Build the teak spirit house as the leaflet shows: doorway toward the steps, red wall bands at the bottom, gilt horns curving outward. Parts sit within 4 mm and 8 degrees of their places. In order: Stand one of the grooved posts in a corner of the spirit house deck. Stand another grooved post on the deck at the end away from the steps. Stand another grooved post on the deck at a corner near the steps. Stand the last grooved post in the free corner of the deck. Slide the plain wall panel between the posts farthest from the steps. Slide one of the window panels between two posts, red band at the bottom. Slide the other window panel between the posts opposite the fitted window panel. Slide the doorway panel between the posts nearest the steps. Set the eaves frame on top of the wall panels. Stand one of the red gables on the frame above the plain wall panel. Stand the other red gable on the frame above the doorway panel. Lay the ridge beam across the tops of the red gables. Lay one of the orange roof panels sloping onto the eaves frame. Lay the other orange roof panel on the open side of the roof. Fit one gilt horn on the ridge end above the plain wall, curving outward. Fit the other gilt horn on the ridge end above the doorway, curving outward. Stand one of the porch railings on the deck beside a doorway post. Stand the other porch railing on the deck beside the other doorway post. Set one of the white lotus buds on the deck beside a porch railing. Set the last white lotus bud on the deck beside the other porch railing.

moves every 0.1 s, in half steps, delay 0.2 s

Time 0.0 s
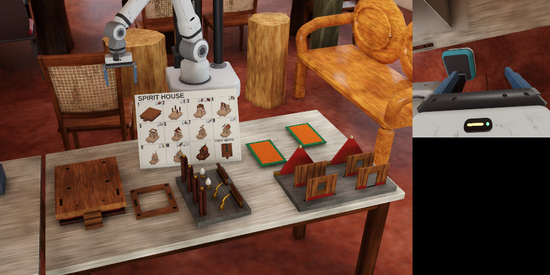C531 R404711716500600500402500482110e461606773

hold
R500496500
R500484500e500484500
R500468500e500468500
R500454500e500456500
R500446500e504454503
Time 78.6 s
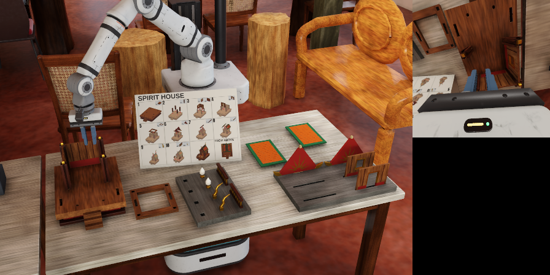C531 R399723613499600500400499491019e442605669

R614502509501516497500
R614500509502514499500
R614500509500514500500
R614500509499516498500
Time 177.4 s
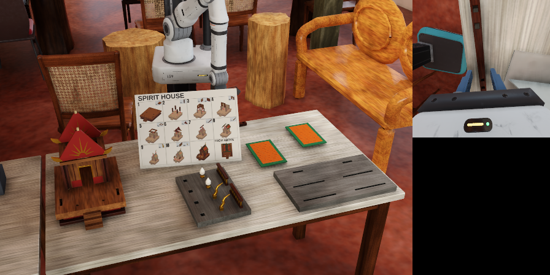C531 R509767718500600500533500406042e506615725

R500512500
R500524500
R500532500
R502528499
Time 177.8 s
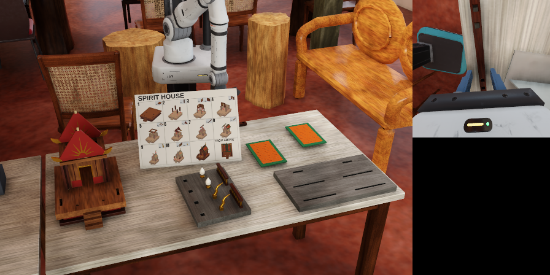C531 R509769718500600500533500406042e507617724

R500518500
hold
R500500500
R500498500500500500460
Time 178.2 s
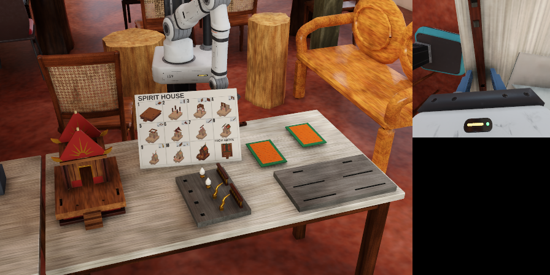C531 R509773718500600500533500406042e508621722

R500498500500500500460
R500500500500500500460
R500500500500500500463
hold
hold
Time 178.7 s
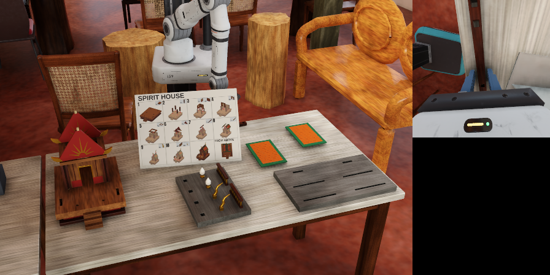C531 R509773718500600500533500406018e508621722

hold
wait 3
R498476501500504500500
R493452499500510500500
R473434496500516500500
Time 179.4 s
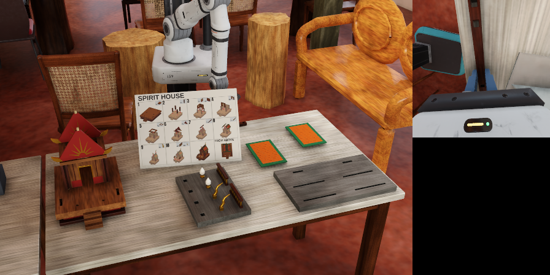C531 R509773718500600500533500406017e508620722

R450430491500524500500
R426432485500528500500
R413438486500528500500
R408442486500526500500
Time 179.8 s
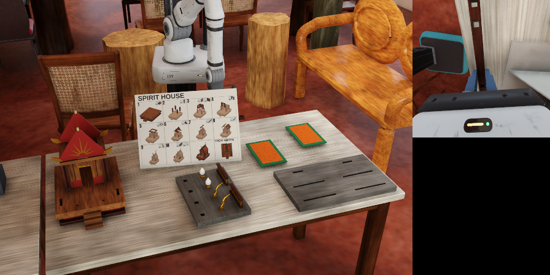C531 R502759717500600500520500402017e495606728

R407442487501526502500
R405440488501528502500
R406440490500528500500
R408440493500528500500
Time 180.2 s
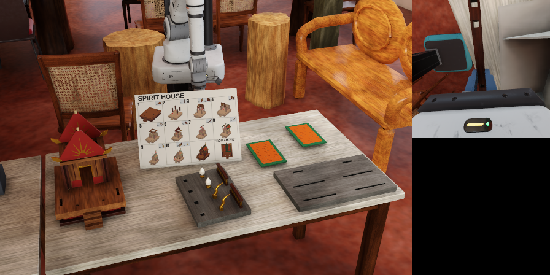C531 R483747714500600500501500400017e477595734

R407440496501528502500
R406438499501528502500
R408438502501528502500
R407438505501528502500
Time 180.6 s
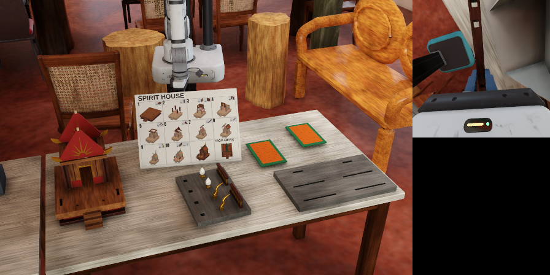C531 R464734713501600500480500402017e462586746

R408440507501528502500
R407438509501528502500
R408438511501528502500
R407438514501528502500
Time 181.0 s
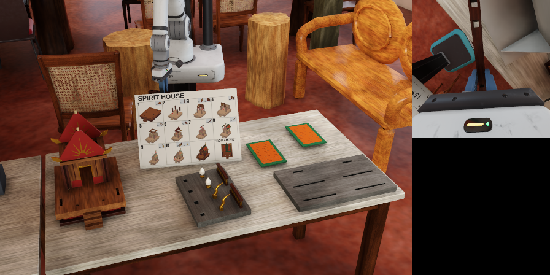C531 R442719714501600500458500409017e455580760

R409438517501528502500
R408438520500528500500
R410438523500528500500
R411438525501530502500
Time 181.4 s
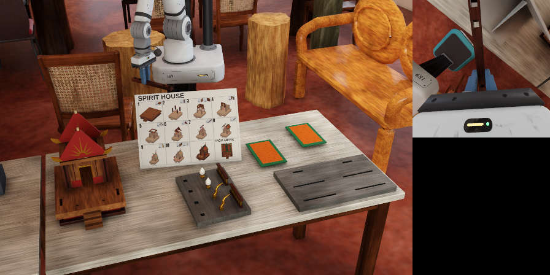C531 R426708717500600500443500418017e452577772

R412438527501530502500
R411438528501528502500
R408440527501528502500
R404446516501530502500
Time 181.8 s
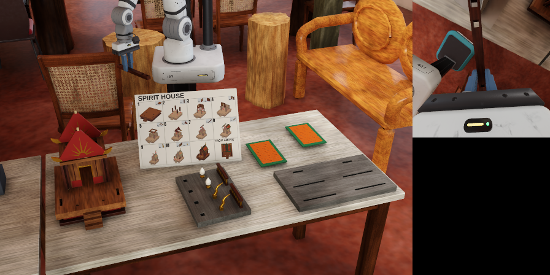C531 R407695723501600499427500432017e452576780

R400456500503532501500
R398472476503532501500
R399488457500532500500
R407502441500530500500
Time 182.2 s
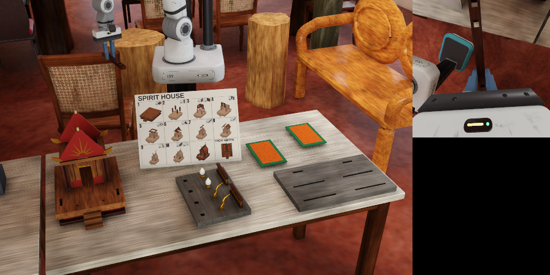C531 R388684726500600500414500450017e445577777

R413508431498528501500
R415512428499526503500
R417512427499526503500
R418512428500526500500
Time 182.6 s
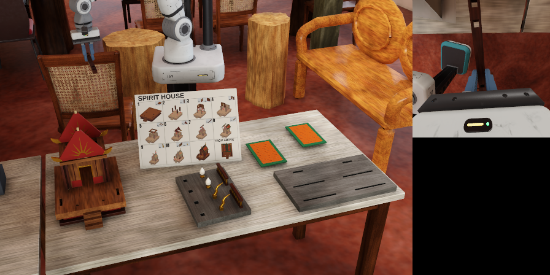C531 R368685713501600500405501469017e430584765

R421512429500526500500
R435510442498520501500
R453508459498514501500
R476502481498508501500
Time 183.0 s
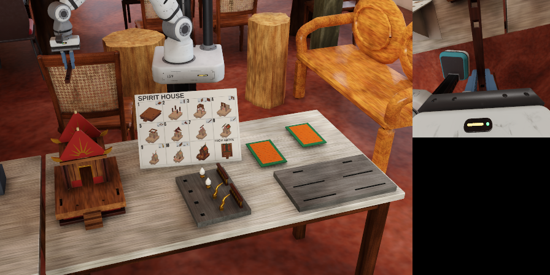C531 R350688697501600501401501489017e417595753

hold
hold
hold
hold
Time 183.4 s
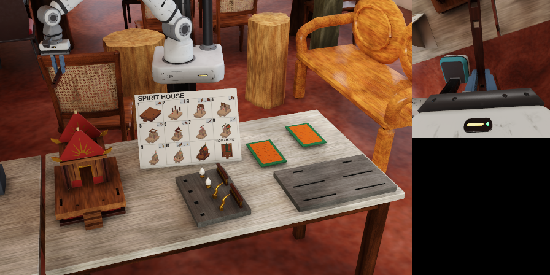C531 R347688695500600500400500493017e414598751

B505500503
B512500507
B521500514
B529501521
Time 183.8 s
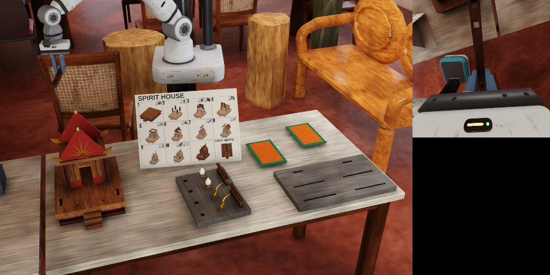C531 R347688694500600500400500492017e414598749

R503502496 B536501527
B541501531
R501500497 B545502535
B548502538
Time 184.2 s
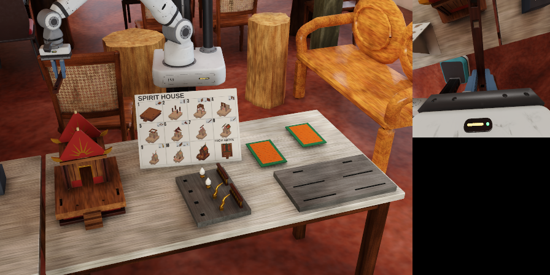C531 R353688676500600500401500488017e418598733

B549503539
B546503537
B542504535
B537505528
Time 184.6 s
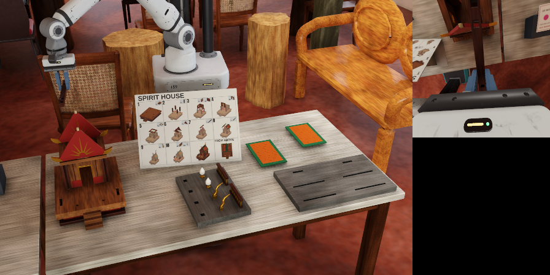C531 R365688647500600500402500480017e425598709

B531506519
R499500503 B523506509
B514507498
hold
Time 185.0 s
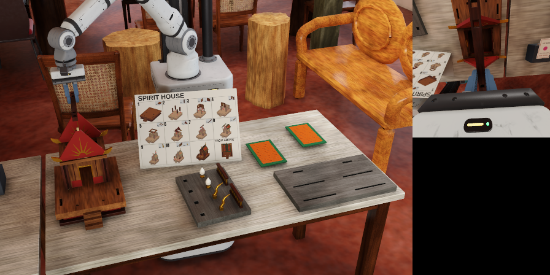C531 R379688623500600500404500471017e432598692

hold
hold
hold
R497512504 B500500500
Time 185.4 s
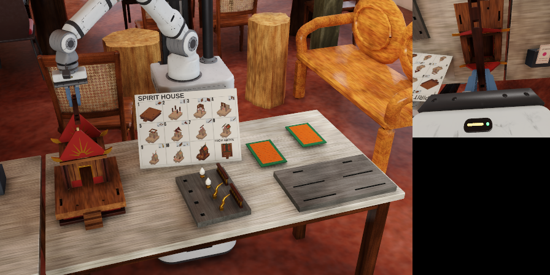C531 R379688622500600500404500471017e433598691

R493522508500502500500
R492528507
R495528503
R498518501
